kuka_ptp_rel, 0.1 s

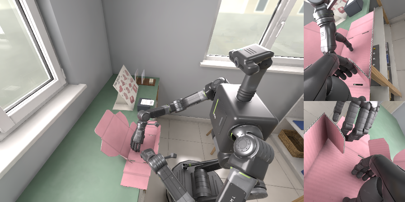R joints 46 12 -46 73 62 -69 -43, 506 6 758, 0 0 -100, 21 98 1, 52, tips 15 13 125, 21 81 126, 4 80 125, -13 81 121, -28 83 109. L joints 31 43 -43 111 62 -59 -17, 420 121 793, 4 -7 -100, -49 87 -8, 52, tips 15 -13 124, 21 -80 125, 4 -81 126, -13 -81 121, -27 -83 109. Torso joints 276. Base. Camera 378 580 1611, 8 -79 -61, -99 -13 3

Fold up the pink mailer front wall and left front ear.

R: GRIP(55.4)
L: PTP_REL {A1 -2.28, A2 1.39, A3 1.73, A4 0.86, A5 -0.81, A6 2.64, A7 1.86}
L: GRIP(52.9)
L: SET_index({index_x 0.2, index_y -1.4, index_z -0.1})
